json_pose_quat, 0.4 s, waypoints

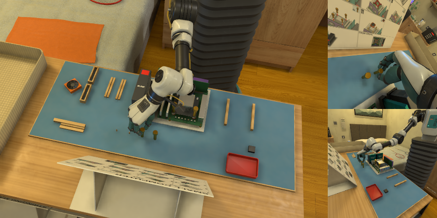R 599 -441 61, 0 0 -100, 43 -90 0, 12, tips 15 32 125, 24 60 125, 6 60 125, -10 41 65, -22 39 60. Base. Camera 1211 -505 1113, -54 12 -83, 15 99 5
{"arm": {"position": [0.599, -0.441, 0.061], "rotation": [0.001, 0.976, 0.218, 0.000], "gripper": 0.012, "thumb": [0.015, 0.032, 0.125], "index": [0.024, 0.060, 0.125], "middle": [0.006, 0.060, 0.125], "ring": [-0.010, 0.041, 0.065], "little": [-0.022, 0.039, 0.060]}, "base": [0.000, 0.000, 0.000]}

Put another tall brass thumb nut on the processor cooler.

{"arm": {"position": [0.600, -0.441, 0.064], "gripper": 0.000, "thumb": [0.016, 0.040, 0.123], "index": [0.024, 0.057, 0.124], "middle": [0.006, 0.057, 0.124], "ring": [-0.010, 0.041, 0.062], "little": [-0.021, 0.039, 0.056]}}
